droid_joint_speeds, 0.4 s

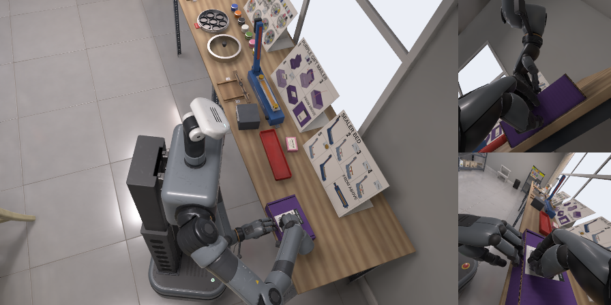R joints 55 43 -86 98 102 -34 -53, 428 13 888, -8 11 -99, -14 98 12, 0, tips 16 44 122, 24 52 125, 6 53 124, -13 51 121. L joints -4 1 -67 72 86 92 -70, 380 7 843, 74 34 -58, -52 -25 -82, 20, tips 17 -28 124, 25 -65 125, 6 -65 125, -14 -66 121. Torso joints 817. Base. Camera 145 -560 2458, 1 51 -86, 99 9 6

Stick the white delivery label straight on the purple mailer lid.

[0.08, 0.23, 0.17, 0.17, 0.14, -0.19, -0.01, 1.00, 0.000, 0.000, 0.000, 0.000, 0.000, 0.000, 0.000, 0.000, 0.000, 0.000, 0.000, 0.000, 0.03, 0.01, 0.04, -0.01, 0.02, -0.04, 0.00, 0.79, 0.000, 0.000, 0.000, 0.000, 0.000, 0.000, 0.000, 0.000, 0.000, 0.000, 0.000, 0.000, 0.000, 0.000, 0.000, 0.000]
